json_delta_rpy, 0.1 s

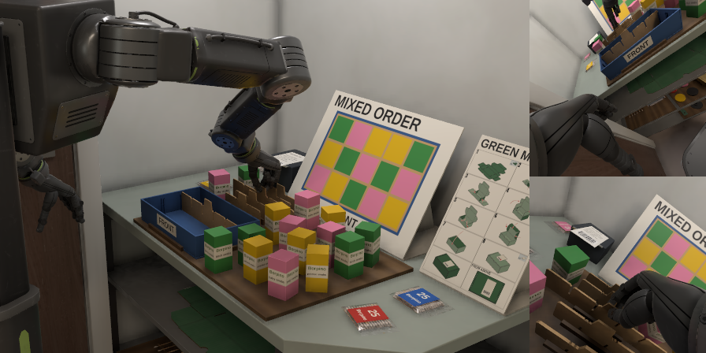R 598 -132 77, 12 10 -99, 90 -43 7, 0, tips 13 33 104, 20 44 105, 6 44 104, -8 34 52, -18 33 47. L 240 156 53, -8 0 -100, -98 21 8, 81, tips 13 10 103, 18 -89 104, 3 -90 105, -11 -90 102, -24 -88 86. Base. Camera -823 -977 678, 81 48 -33, 51 -86 0

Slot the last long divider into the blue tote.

{"right": {"position": {"x": -0.2, "y": 0.2, "z": 16.8}, "little": {"little_x": -0.1, "little_y": 0.1, "little_z": -1.6}}}
